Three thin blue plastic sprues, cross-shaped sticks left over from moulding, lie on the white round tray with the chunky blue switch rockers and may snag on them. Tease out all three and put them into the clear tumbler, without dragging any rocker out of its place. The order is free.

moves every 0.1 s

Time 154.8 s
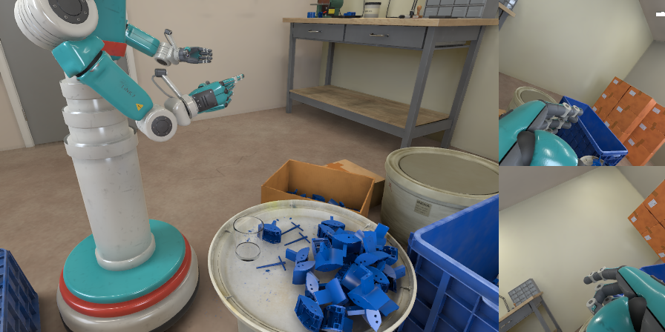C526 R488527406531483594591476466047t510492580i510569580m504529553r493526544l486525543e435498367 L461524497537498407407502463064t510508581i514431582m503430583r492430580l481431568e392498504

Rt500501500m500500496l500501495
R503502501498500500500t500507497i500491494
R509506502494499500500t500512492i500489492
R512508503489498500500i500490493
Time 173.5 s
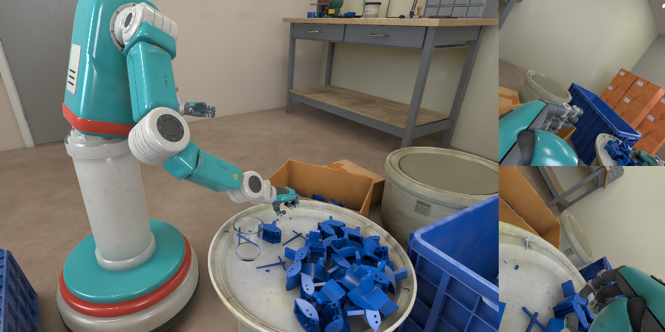C526 R525605405533594510576468556009t511518572i511545572m504528549r494526543l486526539e463545374 L461568497537498407407502463064t510508581i514431582m503430583r492430580l481431568e391541510

R509513506484494508500
R509513506485495508500
R508515506486495507500
R508517505487495506500
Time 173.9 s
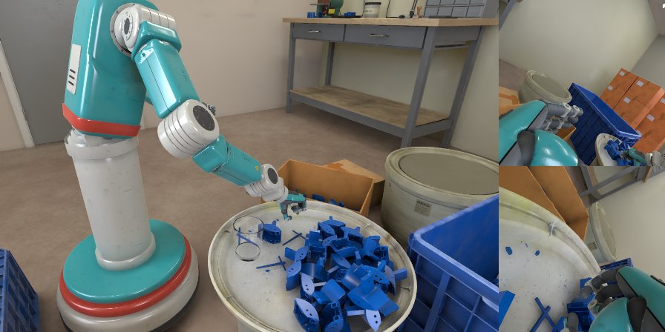C526 R529612407522597490574490567009t511518572i511545572m504528549r494526543l486526539e475543378 L461568497537498407407502463064t510508581i514431582m503430583r492430580l481431568e391540510

R506516503491497505500
R503513502495498503500
R500508501498499501500
hold
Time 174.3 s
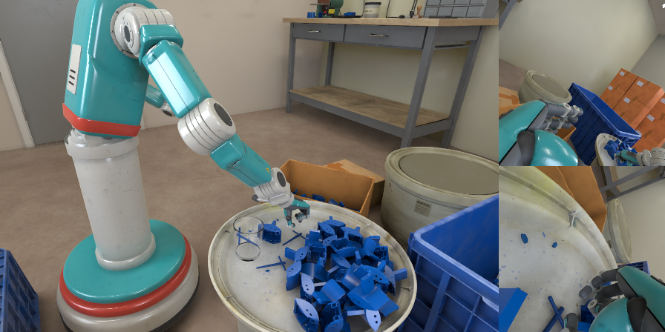C526 R531618408518597482571500570009t511518572i511545572m504528549r494526543l486526539e481544384 L461568497537498407407502463064t510508581i514431582m503430583r492430580l481431568e391540510

hold
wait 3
R498498501
hold
hold
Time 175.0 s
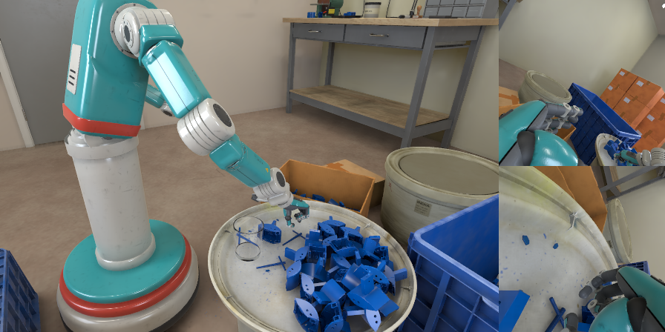C526 R531617408518597482572500570009t511518572i511545572m504528549r494526543l486526539e481545384 L461568497537498407407502463064t510508581i514431582m503430583r492430580l481431568e391540510

hold
R499504499
R499508499
R499510500
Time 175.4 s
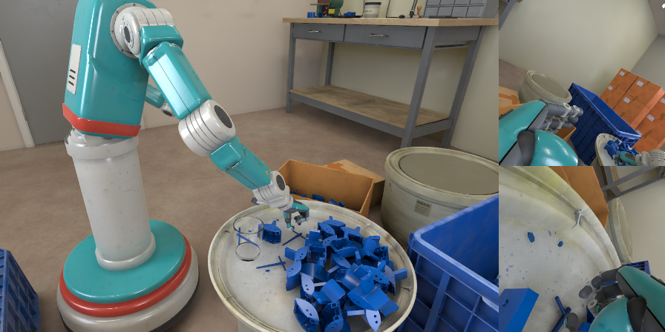C526 R531620408518597482572500570009t511518572i511545572m504528549r494526543l486526539e481546386 L461568497537498407407502463064t510508581i514431582m503430583r492430580l481431568e391540510

R499510500
R499509500
R500506500
R500503500
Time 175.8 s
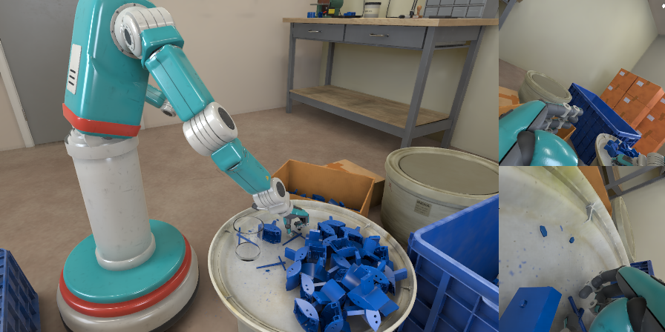C526 R531624408518597482572500570009t511518572i511545572m504528549r494526543l486526539e482548391 L461568497537498407407502463064t510508581i514431582m503430583r492430580l481431568e391540510

R499501500
R498500500
Ri500500501
hold
Rt500505500i500496501
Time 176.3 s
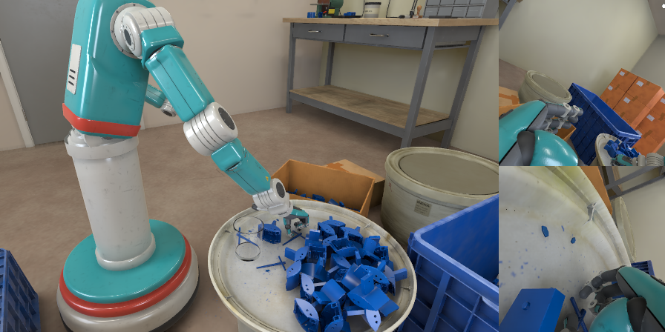C526 R531624408518597482572500570009t511517572i511544573m504528549r494526543l486526539e482548392 L461568497537498407407502463064t510508581i514431582m503430583r492430580l481431568e391540510

hold
Ri500495500
Ri500495500
Rt500501500i500495500
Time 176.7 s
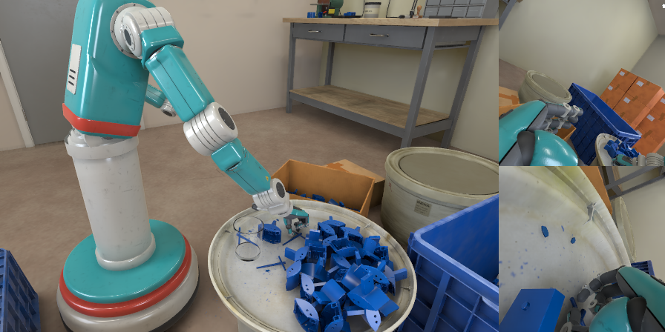C526 R531624408518597482572500570001t511522572i512539572m504528549r494526543l486526539e482548392 L461568497537498407407502463064t510508581i514431582m503430583r492430580l481431568e391540510

Rt500501500i500496500
Rt500502500i500496500
Rt500503500i500496500
Rt500503500i500496500
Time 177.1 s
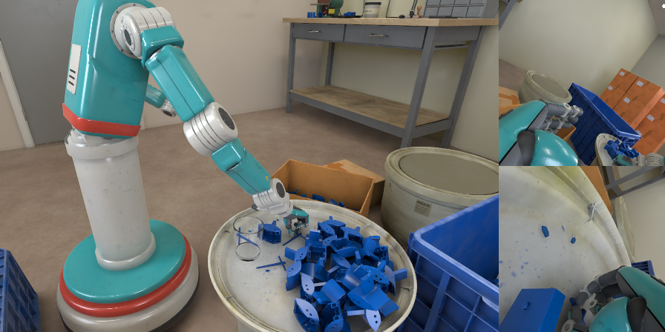C526 R531624408518597482572500570000t511524572i512535572m504528549r494526543l486526539e482548392 L461568497537498407407502463064t510508581i514431582m503430583r492430580l481431568e391540510

Rt500504500
Rt501502499i501498499
Rt501502498m500500498r500500499l500500499
R499500500t501503498i501497498r500500498l500500498
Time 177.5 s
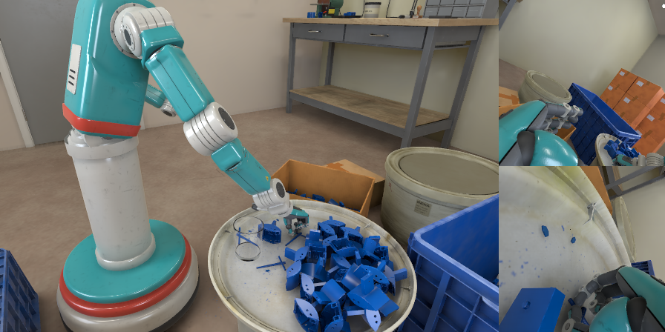C526 R531624408518597482572500570000t511525572i513534572m504529548r494526543l486526539e482548391 L461568497537498407407502463064t510508581i514431582m503430583r492430580l481431568e391540510

R499498503i500497499m500500498
R500497506m500500498
R500497508
R500497508
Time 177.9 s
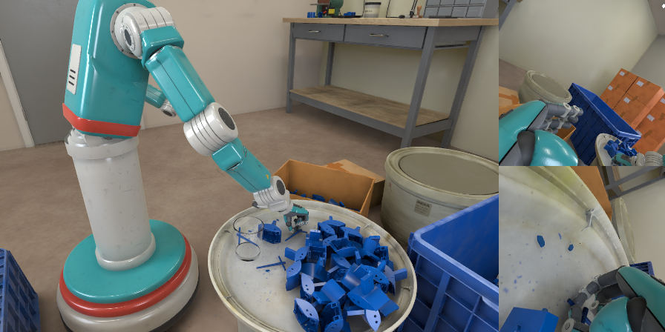C526 R531623411518597482572500570000t511525572i512534573m504529546r494526541l486526537e482548392 L461568497537498407407502463064t510508581i514431582m503430583r492430580l481431568e391540510

R499495505
R499492502
R499488500
R499485500
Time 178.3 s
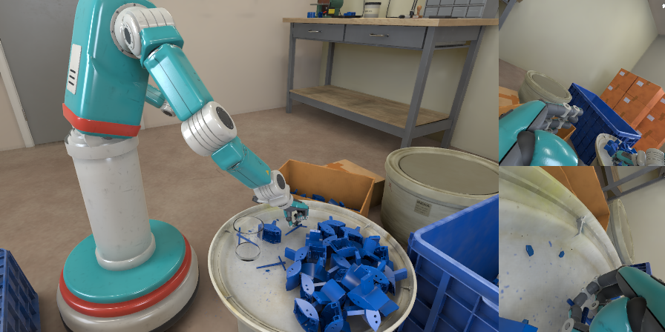C526 R531620412518597482572500570000t511525572i512534573m504529546r494526541l486526537e481547389 L461568497537498407407502463064t510508581i514431582m503430583r492430580l481431568e391540510

R499484500
R499485500
R499488500
R499491500
